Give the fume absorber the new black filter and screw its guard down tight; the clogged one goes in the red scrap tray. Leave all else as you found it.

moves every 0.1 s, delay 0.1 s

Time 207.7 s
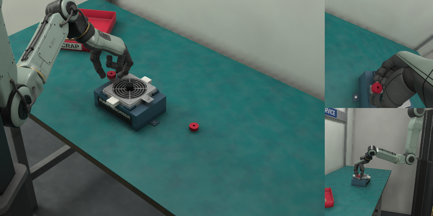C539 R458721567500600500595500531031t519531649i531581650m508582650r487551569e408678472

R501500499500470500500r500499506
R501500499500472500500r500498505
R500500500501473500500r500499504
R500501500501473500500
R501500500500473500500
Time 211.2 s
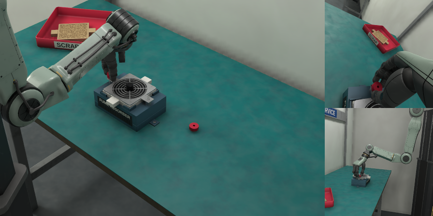C539 R459722567500600499483501599017t518538648i531574650m507574649r487549573e412678475

R499499500500531499500t504523492i497488496m500490496r500501497
R499499501500528499500t504521493r500501497
R500499501500527499500t503519494i498489496m500491496r500501497
R500499500501527499500t504518495i499490497m500492497
R500499500501527500500t503518495r500501499
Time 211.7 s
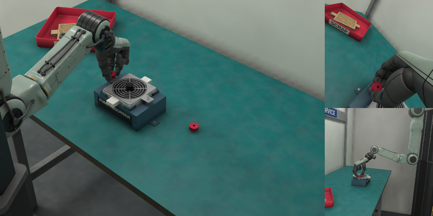C539 R459722567500600500536500593017t519538648i531574650m508574649r487550569e405678466

R500499501500527500500
R499499501500528500500t503517495m500493497
R499500501500529500500t503516495i498491497
R500500501500529500500t503515496i498492498
R499499501499531500500m499494498
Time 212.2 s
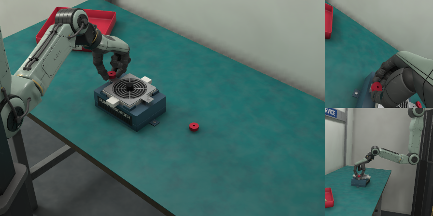C539 R459722567500600501581500559018t519537648i531574650m508574649r487551568e406678466

R499500501499533500500
R500500501499536500500
R500500501499539500500t503514496
R500500501499541501500t503513497i499493498m500495498
R500500501500542501500
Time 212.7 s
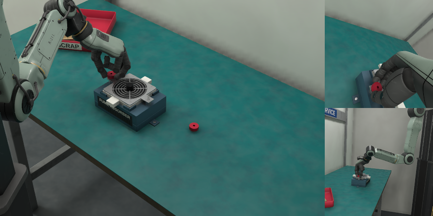C539 R459722567501600501600499497018t519537648i531574650m507574650r487551568e409677480

R500500501499538501500t503512497
R500500501499521501500
R500500501499506501500t503511497i498494498m500496498
R500499500499501501500
hold
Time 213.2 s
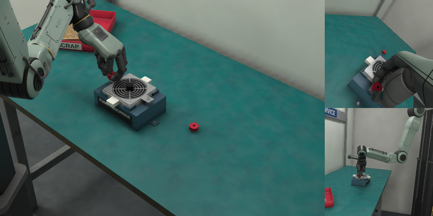C539 R459722567501600501586500449018t519537649i531574650m508575650r487551568e412674495

Rt503509498i499494498m500497499
Rt502505499i500496499m500498499
R500500500500499500500t500501500i500499500m500499500
Rt500499500i500501500m500501500
R500500501500499500500
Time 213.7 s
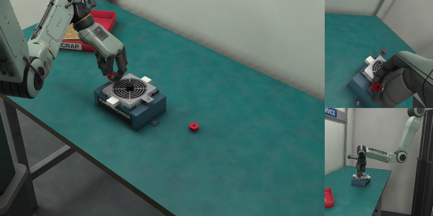C539 R459722567500600500586500449020t519536649i531575650m508575650r487551568e412674495

R500500501500497500500t500499500i500501500m500501500
R500500500500491500500i500501500m500501500
R500500499500483500500t500496500i500504500m500504500
R500500499500471500500t500495500i500505500m500507500r500498504
R500500499500462500500t500496500r500497507
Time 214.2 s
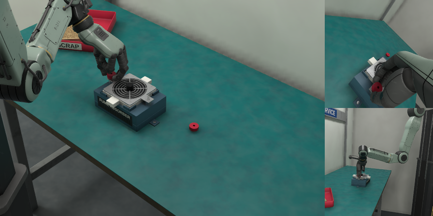C539 R459722567500600500593500462024t519534649i531578650m507578650r487551568e411675491

R500500499500459500500m501502500r500497508
R500500499501460500500r500499507
R499500499501464500500t501500500r500500505
R500500499501467500500m500499500
R500500500501468500500r500500502
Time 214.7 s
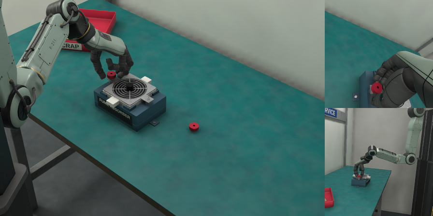C539 R459722567500600499594500533032t519530649i531582651m508582650r487548578e408678472

R500500499501470500500
R500500499501472500500
R501500500501473500500
R501501499500473500500
R500500499500473500500
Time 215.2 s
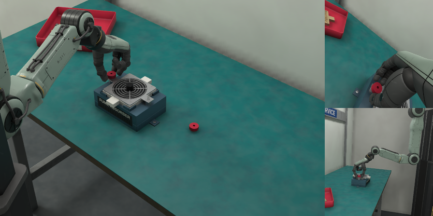C539 R459722567500600500562500578032t520530649i531582651m508581650r487548580e405678465

R500500500500472500500
R501500500500472500500
R501500500500472500500
R501500500500470500500
R501501500500467500500
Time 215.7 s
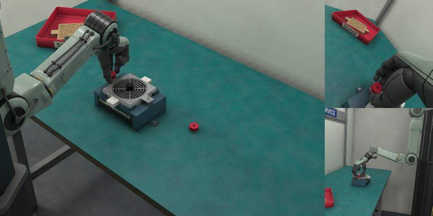C539 R459722567500600500519500598032t520530649i531582651m508581650r487548580e407678469

R501500500500464500500
R501500500499461500500
R501500500499459500500
R500500500499458501500
R501500500498458501500
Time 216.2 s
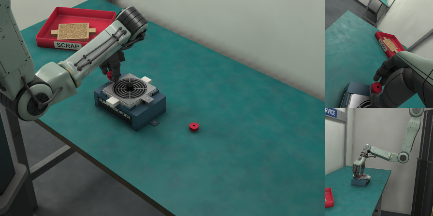C539 R459722567501600501447500585032t520530649i531582651m508581650r487548580e420676482

R501500501498458500500
R500500501499462500500
R499499500499477500500
hold
hold
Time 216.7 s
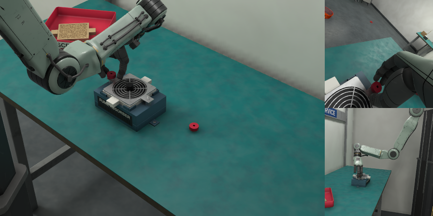C539 R459722567500600501406500533032t520530649i531582651m508581650r487548580e433670497

R500500500
hold
Rt500503500i500496500m500498500
R500500500500501500500t500506500i500493500m500495500
R500500500500503500500i500493500m500495500
